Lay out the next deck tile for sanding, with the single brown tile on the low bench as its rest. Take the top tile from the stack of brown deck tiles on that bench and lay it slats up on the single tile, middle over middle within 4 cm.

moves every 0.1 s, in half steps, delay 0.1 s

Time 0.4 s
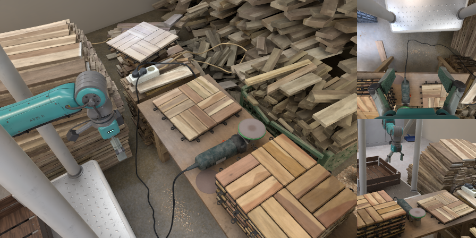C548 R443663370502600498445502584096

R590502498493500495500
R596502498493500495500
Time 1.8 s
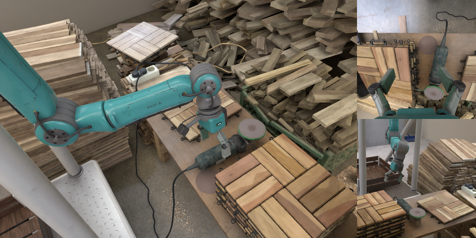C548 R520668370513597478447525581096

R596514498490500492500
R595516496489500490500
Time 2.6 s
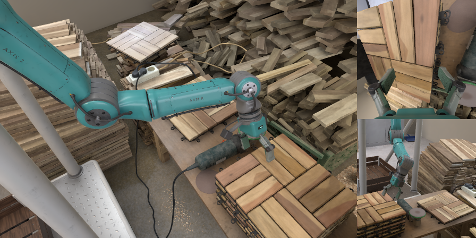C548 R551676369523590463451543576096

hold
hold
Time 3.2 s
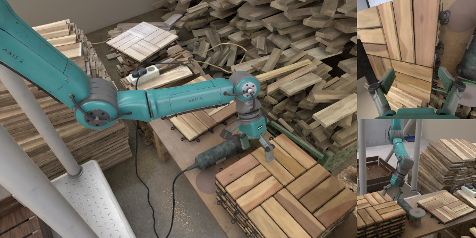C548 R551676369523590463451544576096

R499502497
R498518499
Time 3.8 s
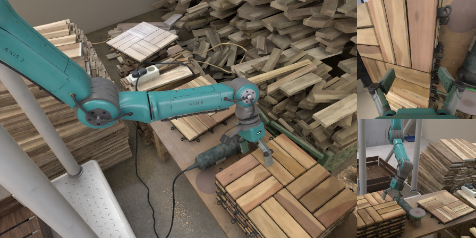C548 R551684369523590463451544576096

R494532506
R477518534
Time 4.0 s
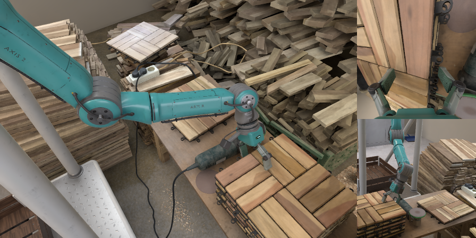C548 R551689369523590463451544576096

R456510565
R450508569
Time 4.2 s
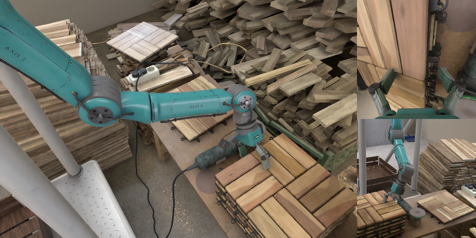C548 R551690370524589462452545576096

R458506557
R473504535
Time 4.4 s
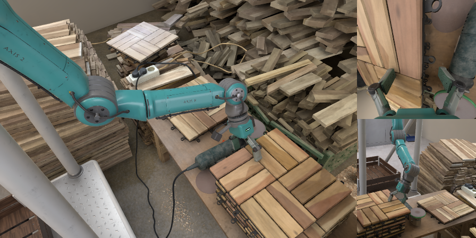C548 R545690380525589462452545575096

R486504514
hold
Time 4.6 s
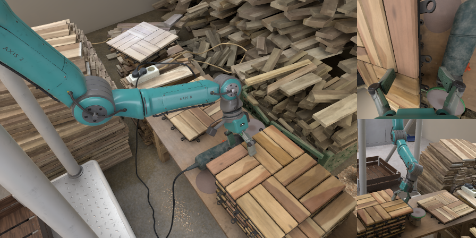C548 R542690384525589462452545575096

hold
hold
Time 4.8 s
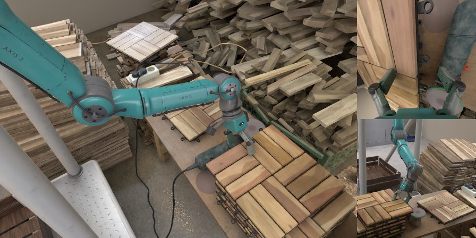C548 R542690384524589462452545575096

R497498497491500495493
R501492492479500486486
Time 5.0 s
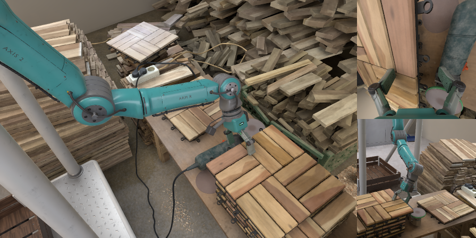C548 R542690384524589462452545575096

R505486491474500482500
R505488491472500484479
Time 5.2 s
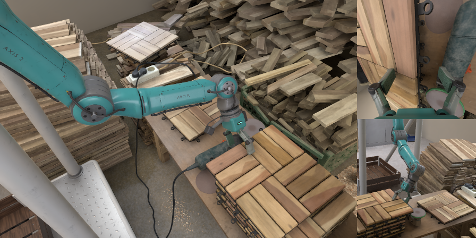C548 R542689383529585455454553571096

R503492491470500483500
R505492493473500482491
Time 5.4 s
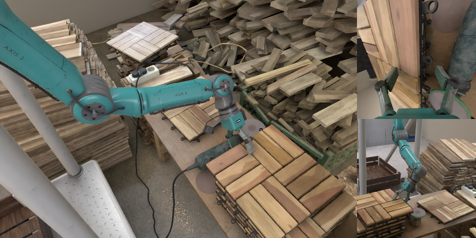C548 R543688382534577446458563565077

R505494493473500482500
R505496493473500482492
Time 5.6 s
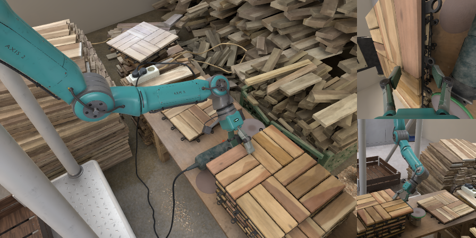C548 R543688381539569438463573558068

R505496493473500482500
R503496492473500482493
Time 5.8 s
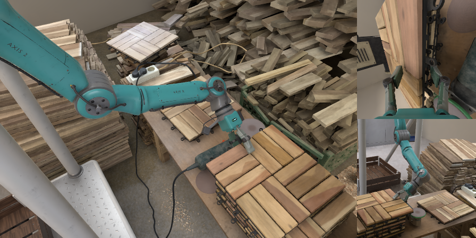C548 R544688381542561433467579551065

R503496492473500482500
R503496492474500484500
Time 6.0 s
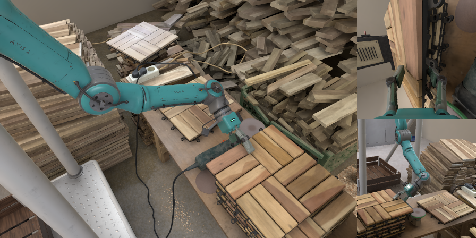C548 R544688380547548426474588540053

R503494497484500490500
R500496500
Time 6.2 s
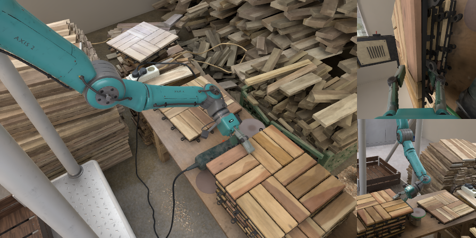C548 R545687379550537421480593531053

R498498499500500500500
R498498499500500500460
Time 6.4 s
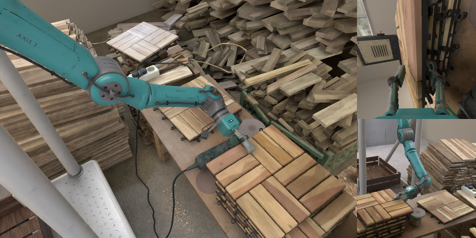C548 R545687379551534421482594529053

R498498499500500500460
R498496499500500500460
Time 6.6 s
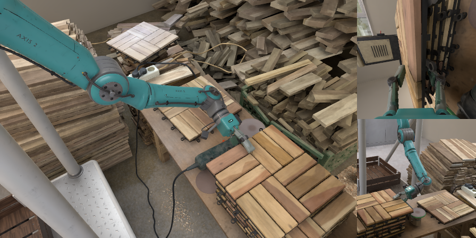C548 R545687379551534421482594529053

R498496499500500500460
R499498497500500500462
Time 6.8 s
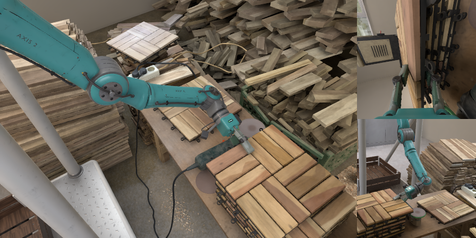C548 R545687379551534421482594528038

hold
R498502499
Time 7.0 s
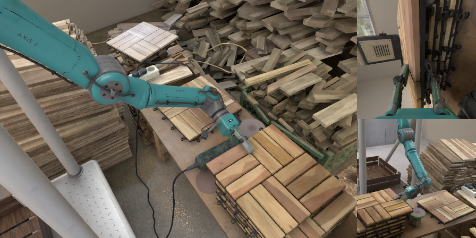C548 R545687379551531420483595526036

hold
hold
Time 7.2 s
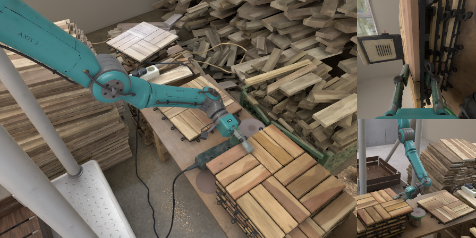C548 R545686379552529419485596524034

hold
hold
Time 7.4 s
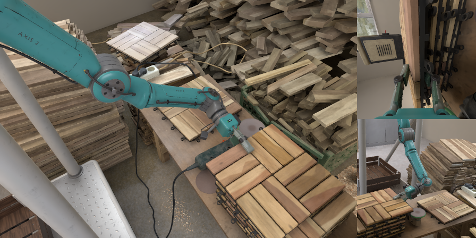C548 R545686379552528419485596524034

hold
R500480500
R500452500
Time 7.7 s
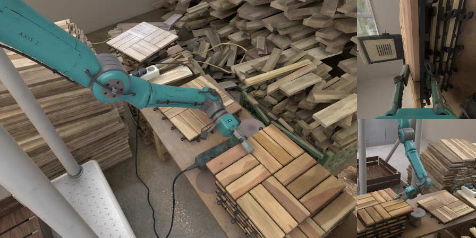C548 R545685379552528419485596524033

R502434494
R506424489
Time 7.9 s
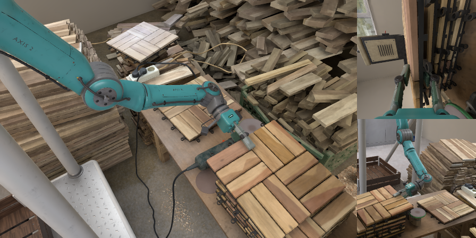C548 R545679379551531420483595526030

R510420484
R510420482
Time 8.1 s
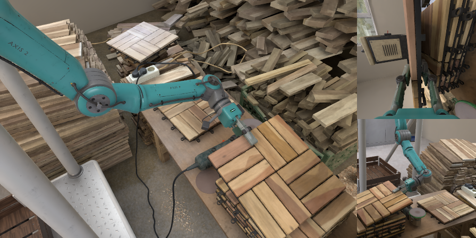C548 R546671377551532420483595527026

R504422499
R493422525502498501500
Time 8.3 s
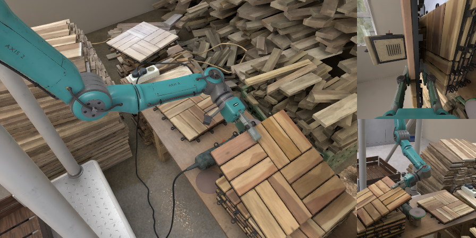C548 R547663376550534421481594529024

R475436557500494500500
R459454579500490500500
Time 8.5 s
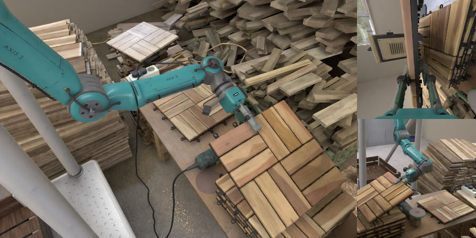C548 R546655380551537422479593530024

R444466586501482498500
R433472580503476499500
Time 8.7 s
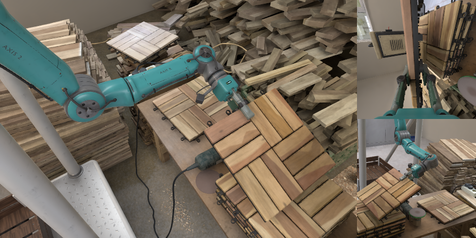C548 R540651390554540426476592532024

R427474569502470501500
R426472559501466503500
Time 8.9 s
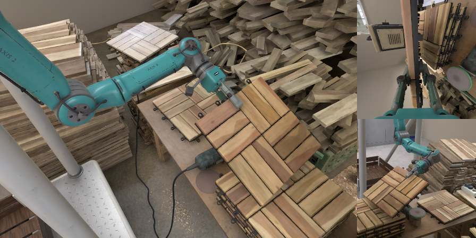C548 R532649399561543433471590532024

R428474547501466503500
R434478536500466500500
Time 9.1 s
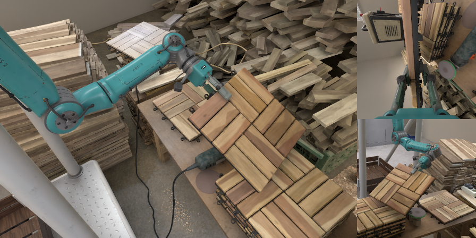C548 R524646405568547444464588529024

R441480528500466500500
R445482523500466500500
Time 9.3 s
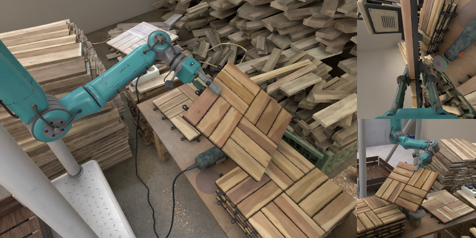C548 R519645408573548452460588527024

R451484519498464499500
R453488517497464497500
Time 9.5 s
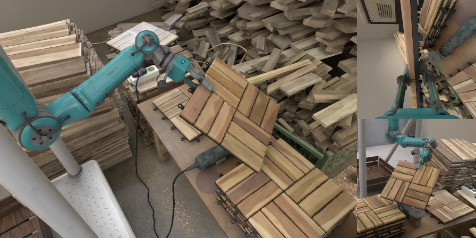C548 R511643411579551467453586520024

R459490515497466497500
R461494514497466497500
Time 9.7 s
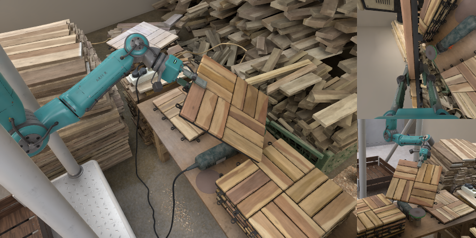C548 R506642413583552479450586513024

R465494515499464496500
R469494515500464494500
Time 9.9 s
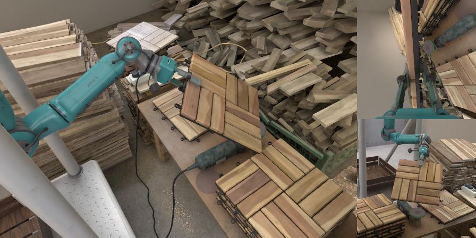C548 R502642415585552491448585506024

R476494515498466493500
R481496517498466493500
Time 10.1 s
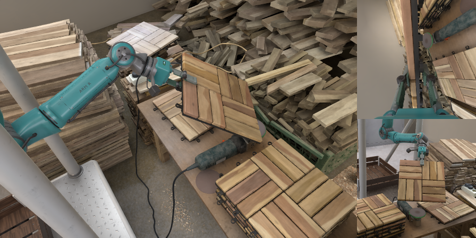C548 R499642417585552504448585498024

R485494524500464494500
R488496528499466496500
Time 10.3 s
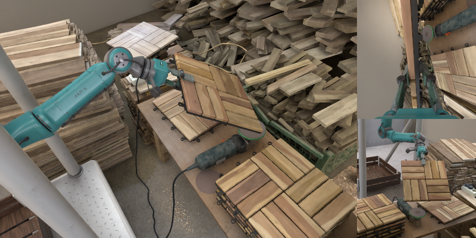C548 R497642420584552517449585490024

R491494537499466496500
R493494549502466494500
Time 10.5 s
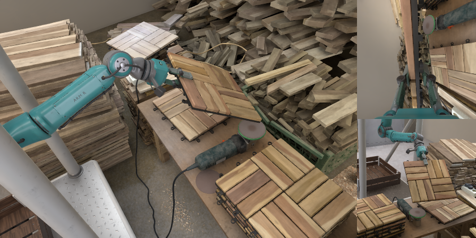C548 R496643423580553529450585482024

R492500569503468492500
R489512585502472494500
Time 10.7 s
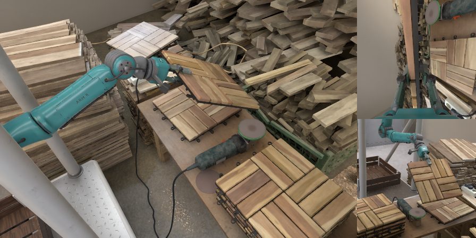C548 R495643430575552540454585476024

R486536588501480496500
R485558578502488494500
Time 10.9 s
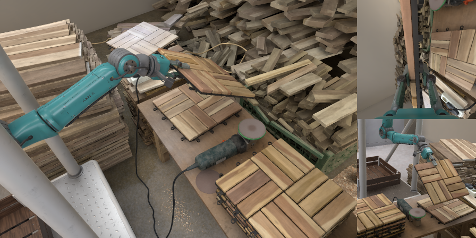C548 R494645440571552548457585471024

R486574559
R487580538
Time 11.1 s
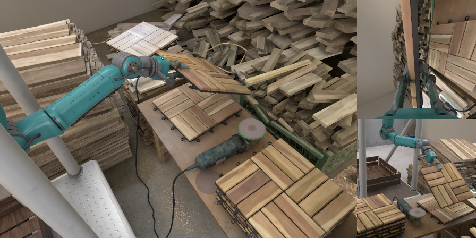C548 R492653448570551550459586470024

R493574519
R495562507
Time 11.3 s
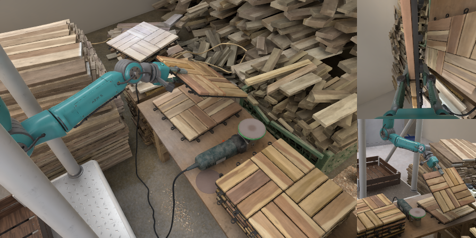C548 R491663452570551550459586470024

R497534501503500499500
R498508499
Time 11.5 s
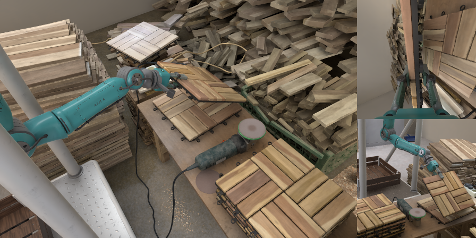C548 R491669452570552550458586469024

hold
hold
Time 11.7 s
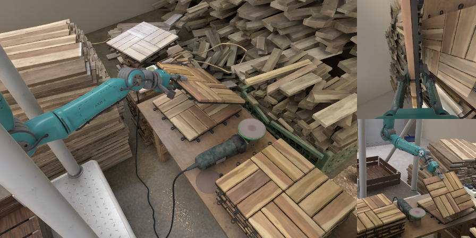C548 R491670452569552550458585469024

hold
hold
R501492498
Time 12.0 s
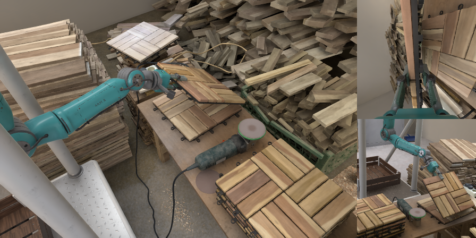C548 R491670452569552550458585469024

hold
R501492498
hold
